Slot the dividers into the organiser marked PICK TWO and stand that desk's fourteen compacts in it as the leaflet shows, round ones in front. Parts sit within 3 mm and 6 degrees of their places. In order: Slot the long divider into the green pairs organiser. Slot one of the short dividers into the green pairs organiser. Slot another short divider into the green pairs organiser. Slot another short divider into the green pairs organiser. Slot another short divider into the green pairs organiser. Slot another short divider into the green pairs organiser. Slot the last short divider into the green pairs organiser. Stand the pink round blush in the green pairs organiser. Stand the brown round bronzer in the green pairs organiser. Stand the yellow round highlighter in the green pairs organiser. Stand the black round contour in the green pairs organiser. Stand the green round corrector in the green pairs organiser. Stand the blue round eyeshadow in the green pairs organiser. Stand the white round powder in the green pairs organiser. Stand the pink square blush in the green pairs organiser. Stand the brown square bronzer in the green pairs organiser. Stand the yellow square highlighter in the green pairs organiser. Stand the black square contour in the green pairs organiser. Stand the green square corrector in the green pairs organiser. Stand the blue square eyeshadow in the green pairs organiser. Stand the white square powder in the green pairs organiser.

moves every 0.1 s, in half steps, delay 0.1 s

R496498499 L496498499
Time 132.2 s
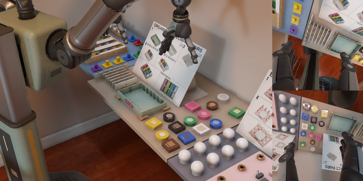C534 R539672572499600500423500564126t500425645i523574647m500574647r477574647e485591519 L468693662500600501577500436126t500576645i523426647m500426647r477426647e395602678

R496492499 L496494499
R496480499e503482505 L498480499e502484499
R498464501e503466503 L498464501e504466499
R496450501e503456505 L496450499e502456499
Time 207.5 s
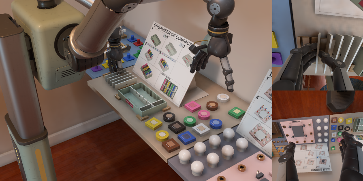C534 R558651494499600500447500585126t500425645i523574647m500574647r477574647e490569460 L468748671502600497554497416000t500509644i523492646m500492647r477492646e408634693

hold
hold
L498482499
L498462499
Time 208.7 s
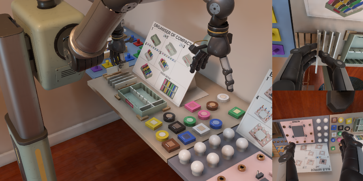C534 R558651495499600500447500585126t500425645i523574647m500574647r477574647e490569460 L473733663500600498554498416000t500509644i523492646m500492647r477492646e413628691

L555500405501502506500e605498457
L556498406501502506500
L553500408501500506500t500476486i500514493m500516492
L554500406501500506500e598496429
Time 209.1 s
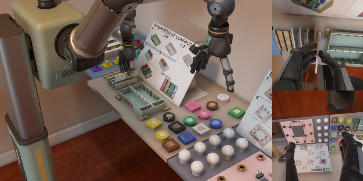C534 R558651494499600500447500585126t500425645i523574647m500574647r477574647e490569460 L485733643496600499553502416000t500509644i523492646m500492647r477492646e436628682

L554500406504500505500e597484419
L555498407504500505500e590492412
L553498408501500506500e578504409
L551500411501500506500e570494407
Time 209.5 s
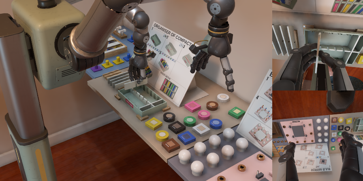C534 R558651494499600500447500585126t500425645i523574647m500574647r477574647e490569459 L498733622491600502553506416000t500509644i523493646m500493647r477492646e456626665

L545500420e559490409
L536500438501500503500e543502423
L520504461
L508506484
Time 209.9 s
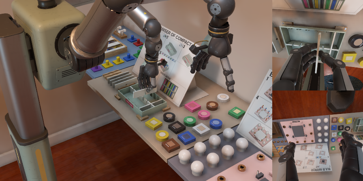C534 R558651494499600500447499585126t500425645i523574647m500574647r477574647e490569460 L508734605487599503553509416000t500509644i523493646m500493647r477492646e469626647

L501506498
L499504502
L497502501
hold
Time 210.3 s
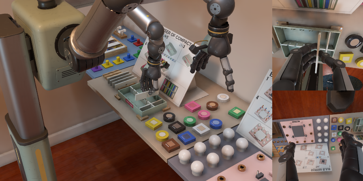C534 R558651494499600500447500585126t500425645i523574647m500574647r477574647e490569460 L510735603487599502553509416000t500509644i523493646m500493647r477492646e470627644

hold
L497500501
hold
hold
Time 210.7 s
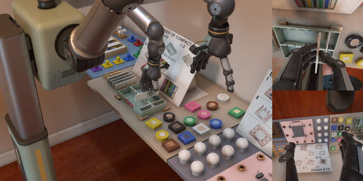C534 R558651494499600500447499585126t500425645i523574647m500574647r477574647e490569460 L510736603487599503553509416000t500509644i523493646m500493647r477492646e470628644

hold
Lt500477487r500515493
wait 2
L497502501502500501500
L496506500504500500500
L494508499504502500500
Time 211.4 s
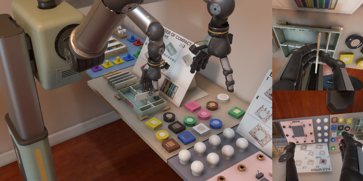C534 R558651494499600500447499585126t500425645i523574647m500574647r477574647e490569460 L510736603487599503553510416000t500509645i523493646m500493647r477493646e471628644

L494510499
L496510500
L497508501
L499506502
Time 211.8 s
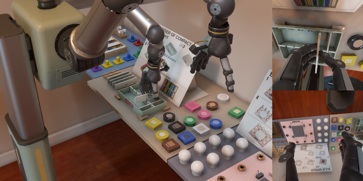C534 R558651494499600500447499585126t500425645i523574647m500574647r477574647e490569460 L509739603487599505552511415000t500509645i523493646m500493647r477493646e471629642

L499504502
L499502502
L499502502
L501500503
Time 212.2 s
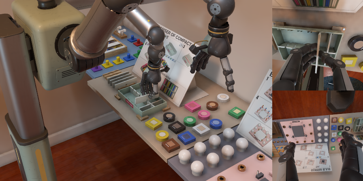C534 R558651494499600500447499585126t500425645i523574647m500574647r477574647e490569460 L510740603487599505552511415000t500509645i523493646m500493647r477493646e472630642

hold
L501498503
hold
L497498501
hold
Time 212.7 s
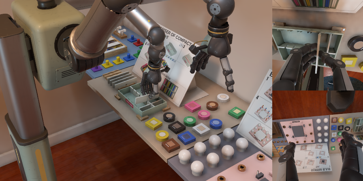C534 R558651494499600500447499585126t500425645i523574647m500574647r477574647e490569460 L510740603486599505552511415000t500509645i523493646m500493647r477493646e472630642

hold
hold
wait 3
L499500502501500498500
L499500502502498497500
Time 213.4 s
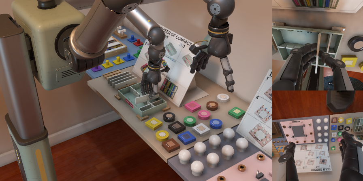C534 R558651494499600500447499585126t500425645i523574647m500574647r477574647e490569460 L510740603487599505552511415000t500509645i523493646m500493647r477493646e472630642

L497502501503498495500
L497502501504500493500
L497502501505500492500t500477488m500517492
L497504501505500492500
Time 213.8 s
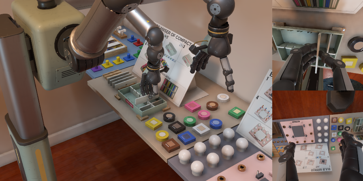C534 R558651494499600500447499585126t500425645i523574647m500574647r477574647e490569460 L510741603489599507553511416000t500509645i523493646m500493647r477493646e472630642

L497506501504500493500
L497508501503500495500
L497508501500500496500
L497510501500500496500
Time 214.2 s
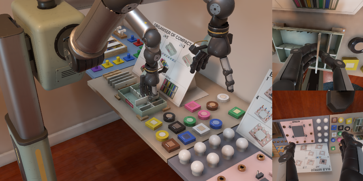C534 R558651494499600500447499585126t500425645i523574647m500574647r477574647e490569460 L509742603494599510553512416000t500509645i523493646m500493646r477493646e472630642

L497510501501500498500
L497510501
L497508501
L497508501
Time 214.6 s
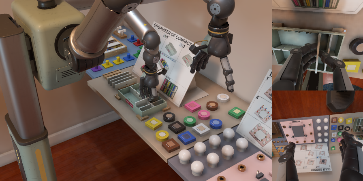C534 R558651494499600500447499585126t500425645i523574647m500574647r477574647e490569460 L509744603495599510553511416000t500509645i523493646m500493647r477493646e472632642

L497508501
L497508501
L497508501
L497508501
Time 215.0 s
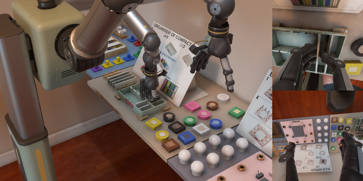C534 R558651494499600500447499585126t500425645i523574647m500574647r477574647e490569460 L509746603495599510553511416000t500509645i523493646m500493646r477493646e472633642

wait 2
Lt500478488i500513494m500516491r500514493
L499500502t500489495i500506497m500508496r500507497
Lt500501500i500500501m500500501r500500501
Li500499500m500499500r500499500
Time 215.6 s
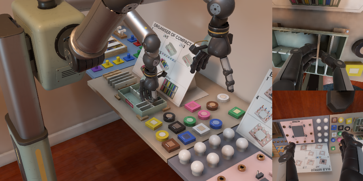C534 R558651494499600500447499585126t500425645i523574647m500574647r477574647e490569460 L509748603495599510553511416000t500510645i523493646m500493646r477493646e472634641

L497498501
Lt500500499i500499499m500499499r500499499
Lt500501500i500499500m500499500r500499500
Lt500503500i500497500m500497500r500497500
